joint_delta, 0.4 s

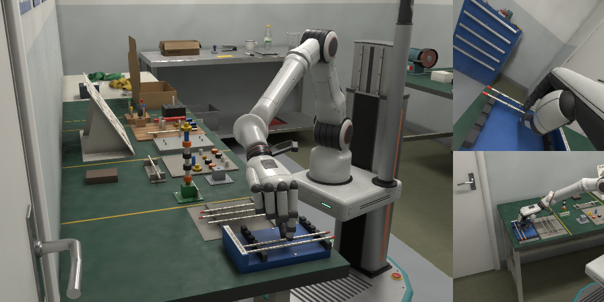R joints -17 20 103 65 51 -118, 620 367 57, 11 36 -93, 36 85 37, 0, tips 21 50 176, 23 80 178, 9 64 90, -14 60 80, -31 59 72. Torso joints 295. Base. Camera 1304 1077 600, -55 -77 -33, -81 58 0

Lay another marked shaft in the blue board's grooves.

R514428540401453557501t500499500i499503500m500497510r500498508l501497507 B500500500
